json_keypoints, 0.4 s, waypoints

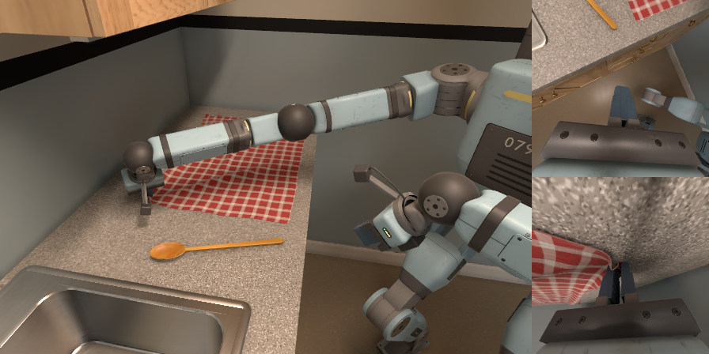R 788 -670 931, -4 -48 -88, 100 -10 1, 7. L 515 -135 1048, 9 -57 -81, -99 -17 0, 0. Camera 915 102 1456, -48 -68 -56, -82 57 2
{"right": {"points": [792.6, -612.2, 1036.2, 773.9, -668.2, 930.8, 801.3, -670.9, 931.0]}, "left": {"points": [503.7, -65.9, 1145.8, 505.2, -136.4, 1048.2, 524.9, -133.1, 1048.2]}}

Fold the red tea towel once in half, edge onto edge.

{"right": {"points": [792.7, -612.7, 1060.7, 777.1, -668.2, 955.0, 797.7, -670.4, 955.1]}, "left": {"points": [505.8, -67.4, 1145.5, 507.1, -137.5, 1047.6, 526.8, -134.0, 1047.3]}}
